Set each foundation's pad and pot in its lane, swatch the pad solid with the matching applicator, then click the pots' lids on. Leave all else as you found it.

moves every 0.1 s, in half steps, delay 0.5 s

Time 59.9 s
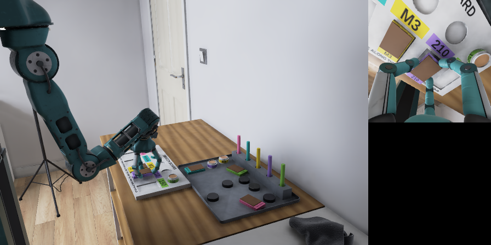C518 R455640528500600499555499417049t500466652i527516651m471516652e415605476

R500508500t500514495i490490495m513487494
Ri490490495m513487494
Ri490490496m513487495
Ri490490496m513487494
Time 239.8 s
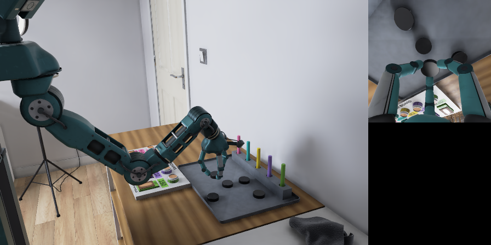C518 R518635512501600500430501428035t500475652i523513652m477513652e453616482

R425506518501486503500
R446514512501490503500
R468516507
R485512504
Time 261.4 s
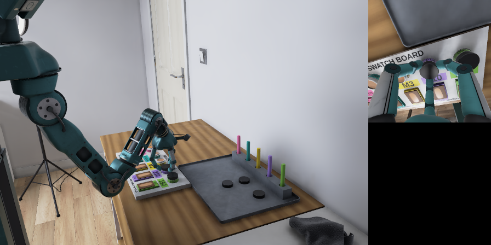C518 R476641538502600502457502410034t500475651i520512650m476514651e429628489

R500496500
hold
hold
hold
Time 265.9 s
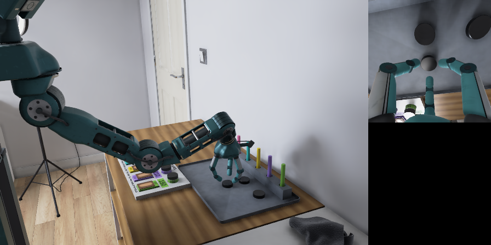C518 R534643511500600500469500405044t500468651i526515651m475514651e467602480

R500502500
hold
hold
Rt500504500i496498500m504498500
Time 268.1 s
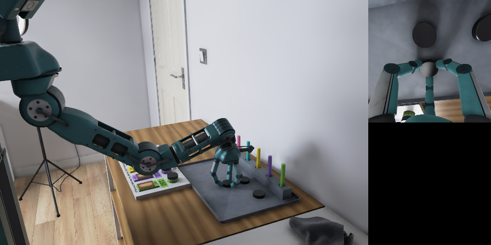C518 R534646511500600500469500405035t500473652i521512651m477513652e466604480

R412486561t500521490i477486486m526485485
R413488559
R412488561t500519492i480489490m524486488
R413488559t500515494i485491493m519489491
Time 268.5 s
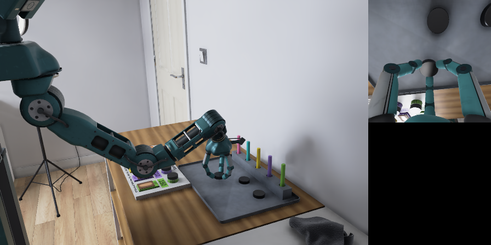C518 R522639519501600500469500405035t500473652i521512651m477513652e458610485

R412488561
R412488561
R413490559
R417494556
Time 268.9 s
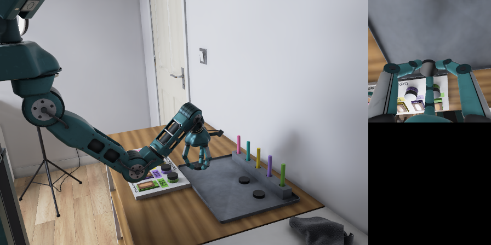C518 R506636530501600500469500405035t500473652i520512651m477513652e451615489

R425500553
R439506542t500516494i484490492m521488490
R458516529t500518492i481489490m523486487
R475516517t500521491i479488488m526485486
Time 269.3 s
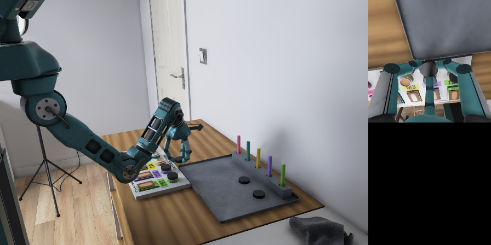C518 R485633544501600500469500405035t500473652i520512651m476514652e439620498

R490512508t500522490i478487487m527484484
R497506503
R500504500i478487488
hold
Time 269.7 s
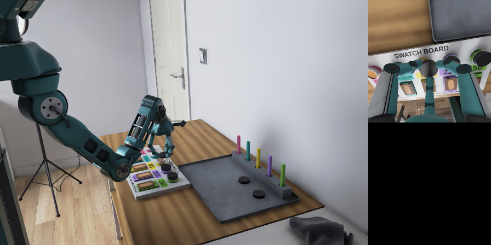C518 R470634554501600500469500405035t500473652i520512651m477514652e432621502

hold
hold
R503502499t500527486i473484483m532481479
R503504499t500528485i472483482m534480477
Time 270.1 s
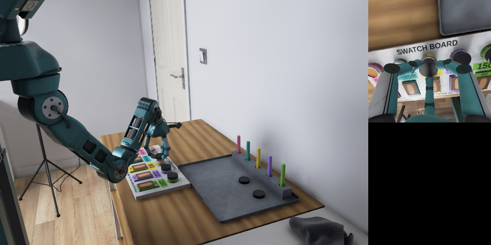C518 R468636556500600500469500405035t500473652i520511651m477513652e431622502

R501510498t500529485m534479477
R501512498t500527486m533480477
R501512498
R500510500
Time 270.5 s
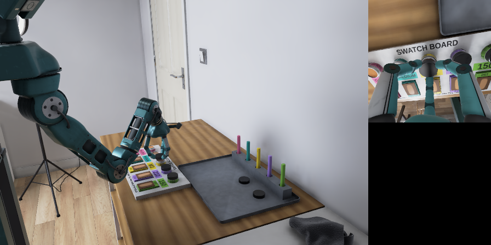C518 R468636556500600500469500405035t500473652i520511651m477513652e431622502

R500518500501500503500m533480478
R499526502m533480478
R497534501m533479478
R496540500t500527487i472484480
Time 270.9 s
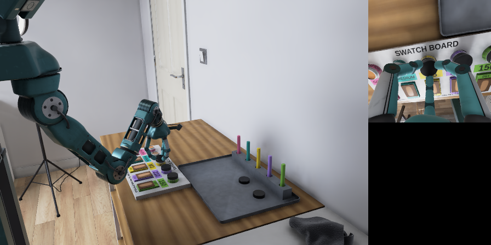C518 R469638556500600500469500405032t500475651i518510651m477513651e430623501

R497546503
R497550503
R497552503
R506504507499500502500i472484483
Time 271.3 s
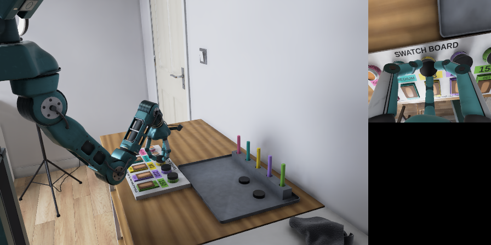C518 R469638556501600501469501405032t500474651i518510650m477513651e430623500

R505506509
hold
R503510503503500499500
hold
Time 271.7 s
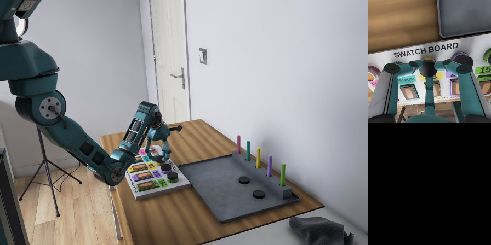C518 R469639556502600502469502405033t500474651i518510648m477513651e430623500

hold
R503508503
R501506503
hold
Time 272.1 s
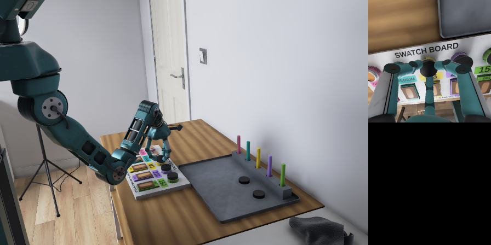C518 R469638556502600501469501405032t500474651i518510650m477513651e430623501

R502504501
R500502500
R500502500
hold
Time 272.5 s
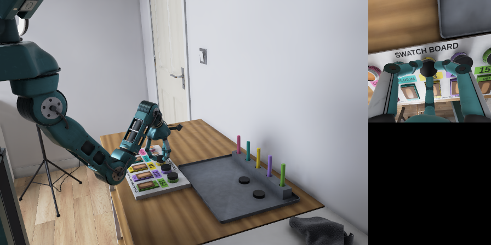C518 R469638556502600501469502405032t500474651i518510650m477513651e430623500

R498502499
hold
R497502501i472484479m533480478
hold
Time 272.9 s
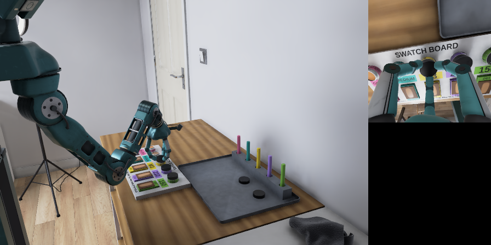C518 R469638556502600501469502405032t500474651i518510650m477513651e430623500

hold
Rt500524488i474485482m531482481
R500504500t500511496i488493494m515491494
R500504500500498500500t500499500i501500500m500500501
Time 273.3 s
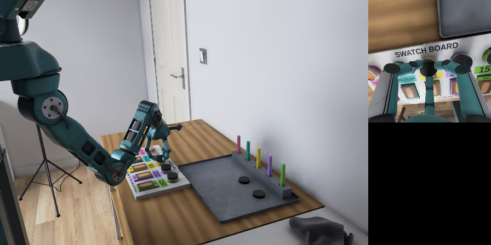C518 R469638556502600502469502405032t500474651i517510650m477513651e430624500

Rm499500500
R500504500498500504500t500499500i502501500m499501500
R500504500497502505500t500499499i503502500m499501499
Rt500497500i505503501m498501500
Rt500491500i514508502m493504500
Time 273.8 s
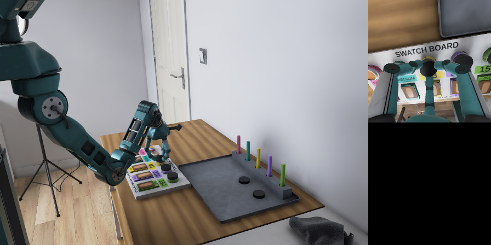C518 R469638556502600502469502405033t500473652i518510650m476514652e430624500

Rt500491501i515509502
R502500501500500500500t500495501i510506502m496502501
Ri504502501m499501500
hold
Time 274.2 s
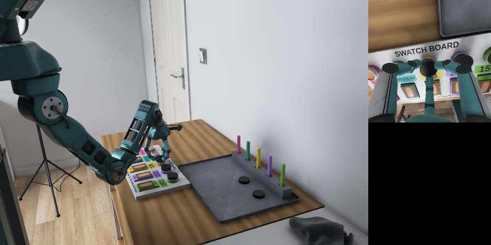C518 R469638556500600500469500405038t500471651i519511650m474515652e430623500

R500500500
hold
hold
R498502499
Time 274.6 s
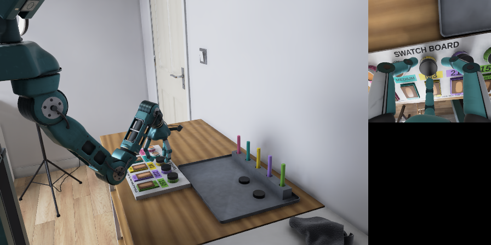C518 R469639556500600500469500405058t500463652i532519652m468518652e430623500

R497504501
R497506501
R499506502
R500504500
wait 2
R500502500
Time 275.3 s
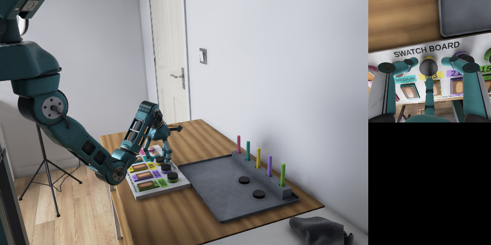C518 R468639556500600500469500405057t500463652i532519652m469518652e430623500

hold
hold
Rt500503500i498499500m502499500
Rt500505500i496498500m504498500
Rt500505500
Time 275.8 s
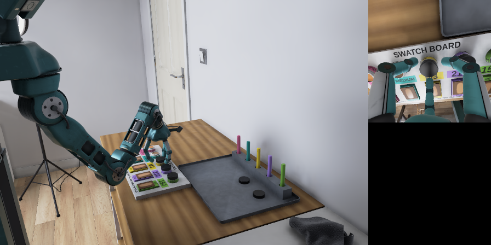C518 R468640556500600500469500405057t500463652i532519652m469518652e430624500

Rt500505500i496498500m504498500
Rt500505500i496498500m504498500
Rt500505500i496498500m504498500
Rt500505500i496498500m504498500
Rt500499500i496498500m501500500
Rt500499500i496498500m499500500
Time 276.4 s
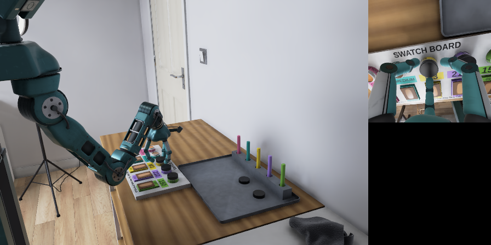C518 R468640556500600500469500405049t500468652i529517652m472516652e430624500

Ri496498500
Ri499499500
Rt500508497i491495496m510494496
Rt500514495i485491493m517490493
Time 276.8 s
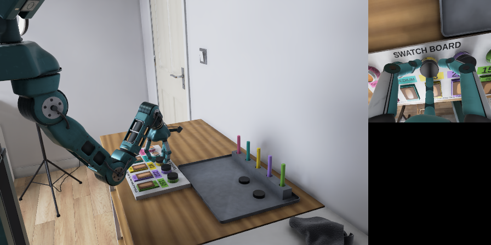C518 R468640556500600500469500405041t500472653i525515652m475515652e430624500

Rt500512496i487493494m515492494
Rt500513495i485492493m516491493
Rt500515494i483490491m519489491
hold
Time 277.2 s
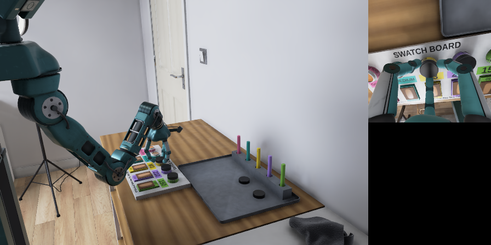C518 R468640556500600500469500405039t500472652i522513652m475515652e430624500

hold
R500508500t500518492i479488488m523487488
R503516499t500519491i478487487m525486487
R501520498
R501526498t500522490i475486486m528484485
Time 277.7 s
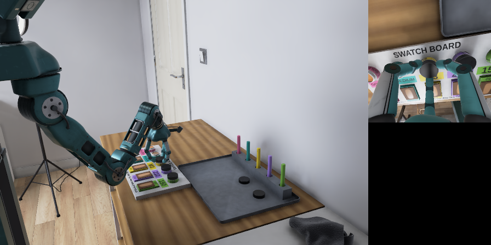C518 R468640556500600500469500405036t500474652i521512651m476514652e430624500

R500530500t500525488i472484483m531482482
R500534500t500527486i469482479m534481479
R500536500
R500536500
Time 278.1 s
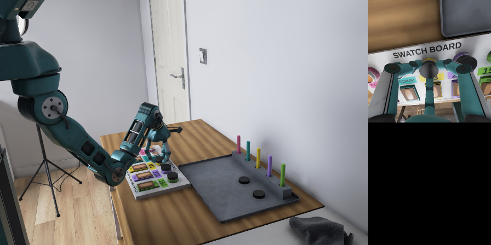C518 R469641556500600501469501405035t500474652i520512651m476514651e429624499

Ri470482480
R500532500
R500524500
R500514500
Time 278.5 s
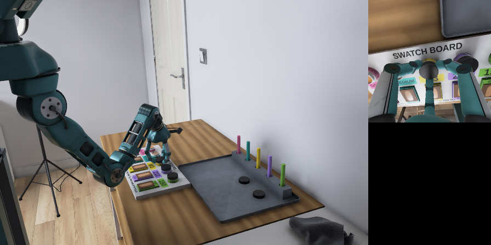C518 R469642556501600502469502405034t500474651i520511650m476514651e429624499

R500504500
R500496500
R500494500
R500494500
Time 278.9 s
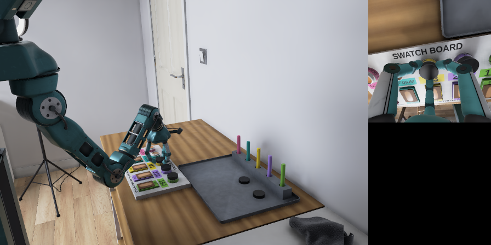C518 R469642556501600502469502405034t500474651i520511650m476514651e429624499

hold
hold
hold
R500504500
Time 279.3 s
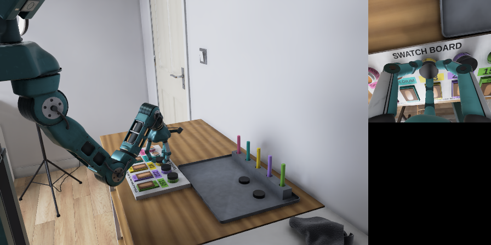C518 R469641556500600500469500405034t500474651i520511650m476514651e430624500

R501508498
R501508498
R500506500
hold
hold
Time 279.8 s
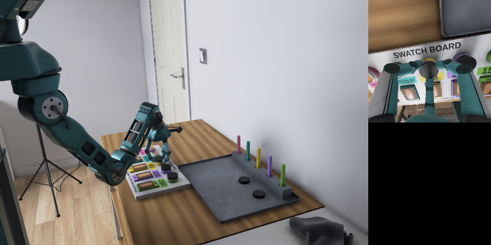C518 R469640556500600500469500405034t500474651i520511650m476514651e430624500

Rt500514495i483490492m519489492
Rt500499500i499500500m501500500
R500506500500502500500i501500500m499500500
R500504500t500499500i501501500m499501500
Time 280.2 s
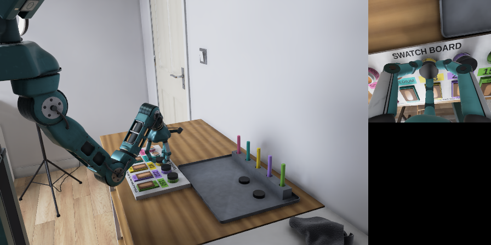C518 R469641556500600501469501405034t500474651i520511650m476514651e429624499

R500490500t500499500i501501500m499501500
R503474497t500498500i502501500m498501500
R523456484500502500500t500492500i509505500m494504500
R545448466500506500500t500491501i509505501
R567454451500510500500t500494501
R578468441497510501500i504502501
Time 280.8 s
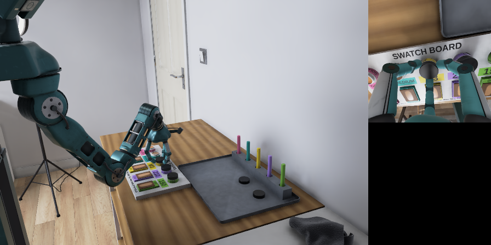C518 R469641556500600501468501405039t500472651i522513651m474515652e429624499

R584480438497510501500
R584482438500510500500
R584484438500510500500m500500501
R584484438500510500500
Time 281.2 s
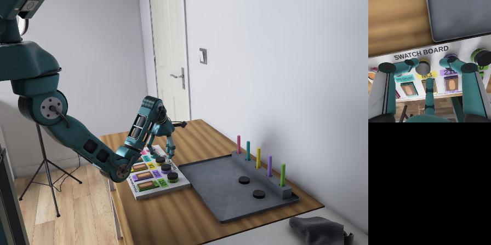C518 R477631550500600501464501407056t500463652i530517652m468518652e437620500

R584486438500512500500
R583486439501512498500
R586484438499510497500
R586484438498510499500
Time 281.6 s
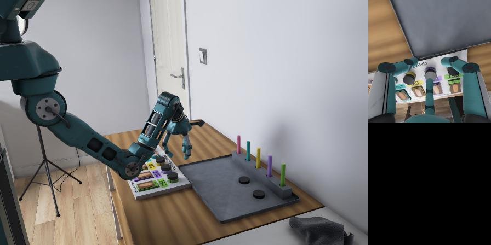C518 R495627537499600500457500410058t500463652i532518652m467519652e448615495

R584484438500510500500
R584486438501510498500
R584484438499510497500
R583484439499512497500
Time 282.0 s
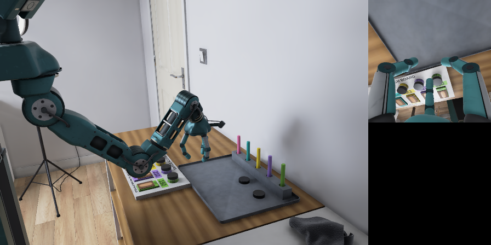C518 R513624524500600500450500413058t500463652i532518652m467519653e458609489

R583484439501512498500
R581486439500510500500
R575486442500508500500
R569486451499508497500
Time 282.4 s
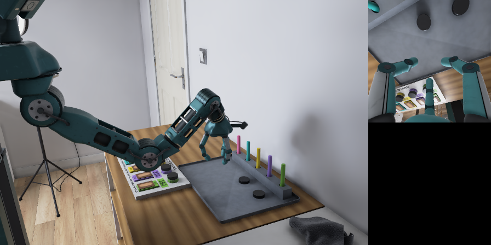C518 R531621510499600500444500417057t500463652i532518652m467519653e468600482

R553490463499508497500
R537492473
R523496484501502498500
R512498492
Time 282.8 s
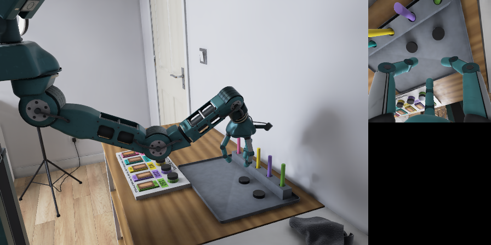C518 R548618498499600500438499422057t500463652i532518652m467519653e477586475

hold
hold
hold
hold
